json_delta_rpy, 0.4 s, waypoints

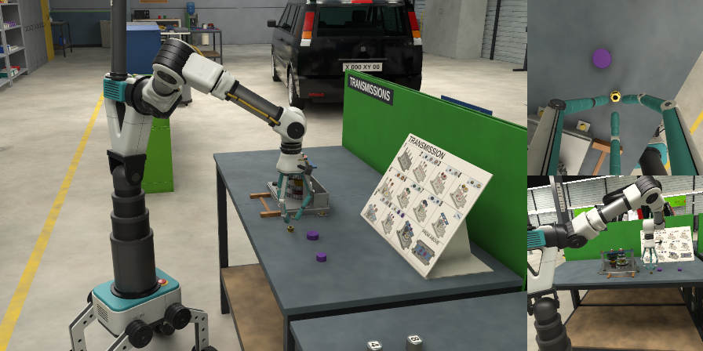R 167 -693 45, 0 1 -100, -78 62 0, 26, tips 0 -20 199, 17 10 200, -17 10 199. Base. Camera -876 -1723 665, 64 70 -32, 74 -67 0

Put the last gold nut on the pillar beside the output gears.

{"arm": {"position": {"x": -1.9, "y": -4.1, "z": -20.9}, "rotation": {"roll": -0.3, "pitch": 0.1, "yaw": 4.9}, "thumb": {"thumb_x": 0.0, "thumb_y": -0.2, "thumb_z": 0.1}, "index": {"index_x": -0.1, "index_y": 0.0, "index_z": 0.1}, "middle": {"middle_x": 0.2, "middle_y": -0.6, "middle_z": -0.1}}, "base": {"forward": 0.1, "left": 0.0, "turn_left": 0.0}}
